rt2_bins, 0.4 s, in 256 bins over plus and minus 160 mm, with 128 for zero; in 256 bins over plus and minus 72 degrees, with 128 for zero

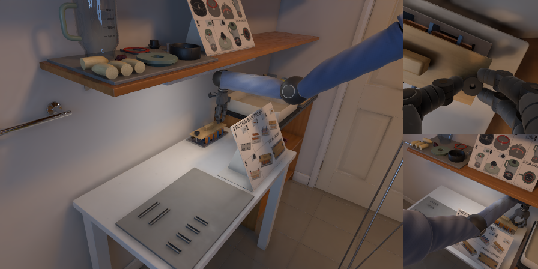R 840 -706 83, 2 -1 -100, -2 -100 1, 18, tips 0 -21 176, 15 18 177, -15 20 178. Base. Camera 523 737 732, 25 -85 -46, -95 -31 6

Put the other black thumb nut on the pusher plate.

0 128 127 130 128 129 140 248 128 120 131 128 133 129 128 136 130 128 128 128
